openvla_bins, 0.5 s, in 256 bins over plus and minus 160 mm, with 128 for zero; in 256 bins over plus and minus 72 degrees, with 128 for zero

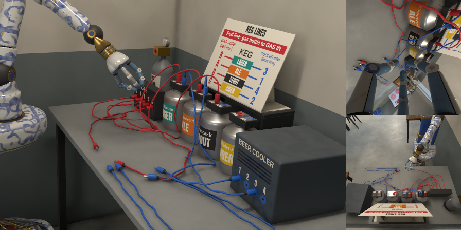R -134 -110 1689, 65 76 6, 69 -55 -47, 23, tips 0 -19 146, 17 9 147, -17 10 147. Base. Camera 1478, 6 -94 -33

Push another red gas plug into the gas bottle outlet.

83 156 136 171 204 153 41 128 128 128 128 128 128 128 128 128 128 128 128
